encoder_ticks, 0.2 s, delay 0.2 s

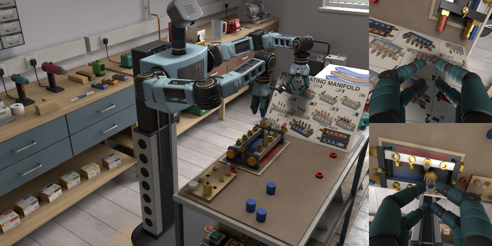R joints 95 3 -81 84 -85 101 -19, 418 64 228, -1 -2 -100, 18 -98 2, 10, tips 19 -12 130, 19 14 131, -19 6 128, -19 -5 128. L joints 112 70 -100 99 -81 98 -136, 463 362 231, 1 0 -100, -97 -26 0, 15, tips 19 15 131, 19 -16 131, -19 -15 131, -19 16 131. Torso joints 735. Base. Camera 996 -1211 889, -54 71 -46, 80 60 -2
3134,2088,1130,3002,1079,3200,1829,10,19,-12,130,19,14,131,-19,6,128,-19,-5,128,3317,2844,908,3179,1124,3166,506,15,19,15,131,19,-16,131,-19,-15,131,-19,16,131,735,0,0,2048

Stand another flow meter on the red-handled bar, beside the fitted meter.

3072,1968,1063,2850,1007,3112,1495,0,19,0,125,20,-5,122,-19,-4,123,-19,5,123,3317,2843,909,3181,1125,3166,508,15,19,15,131,19,-15,131,-19,-16,131,-19,16,131,735,0,0,2048
